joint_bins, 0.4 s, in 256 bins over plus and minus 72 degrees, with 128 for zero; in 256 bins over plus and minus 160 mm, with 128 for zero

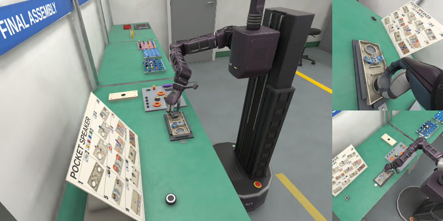R joints 78 21 -98 110 43 -60 60, 449 86 36, 0 0 -100, 75 66 0, 34, tips 13 14 105, 20 61 106, 5 62 105, -8 35 49, -18 35 45. Torso joints 623. Base. Camera 590 924 624, -10 -82 -56, -99 15 -5

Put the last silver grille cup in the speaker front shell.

127 128 126 128 126 130 130 61 128 128 128 128 128 128 128 128 128 128 128 128 128 128 128 128 128 128 128
